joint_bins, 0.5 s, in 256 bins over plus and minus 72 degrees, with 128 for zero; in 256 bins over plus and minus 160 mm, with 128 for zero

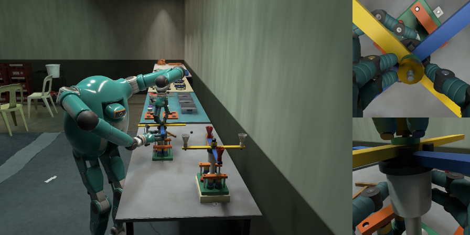R joints 91 40 -109 105 82 37 83, 392 136 945, 8 100 0, 100 -8 -1, 42, tips 0 -32 145, 12 28 147, -12 28 146. L joints 107 67 -77 121 -76 86 164, 389 144 1018, 1 -1 -100, 5 100 -1, 31, tips 0 24 146, 12 -24 147, -12 -23 147. Torso joints 464. Base. Camera 1394 -1024 1506, -58 76 -29, 79 61 1

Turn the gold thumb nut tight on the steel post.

128 128 128 128 128 128 128 55 128 128 128 128 128 128 128 128 128 124 128 133 127 128 130 86 16 128 126 127 128 137 128 128 132 127 128 128 128 128
